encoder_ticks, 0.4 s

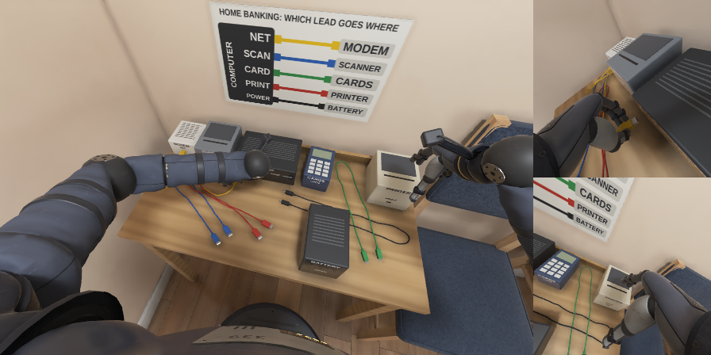R joints 20 48 -12 129 37 -95 52, 483 -289 251, 3 13 -99, 96 -26 0, 96, tips 15 -12 123, 23 106 124, 6 106 125, -10 41 66, -21 39 60. L joints 58 26 -89 87 -149 99 -37, 548 178 47, 16 -4 -99, -28 -96 0, 11, tips 16 -36 123, 23 -63 125, 5 -62 125, -10 -43 56, -22 -41 51. Torso joints 744. Base. Head 9 54. Camera 122 11 685, 58 9 -81, 15 -99 0
2276,2598,1915,3512,2471,968,2636,96,15,-12,123,23,106,124,6,106,125,-10,41,66,-21,39,60,2708,2345,1034,3038,354,3176,1623,11,16,-36,123,23,-63,125,5,-62,125,-10,-43,56,-22,-41,51,744,0,0,2048,2146,2667

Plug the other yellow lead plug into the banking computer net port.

2277,2598,1915,3512,2472,967,2636,96,15,-12,123,23,106,124,5,106,125,-10,41,66,-20,38,61,2742,2302,992,2960,430,3179,1709,0,17,-62,111,21,-48,120,5,-48,118,-10,-44,56,-21,-41,51,743,0,0,2048,2145,2667
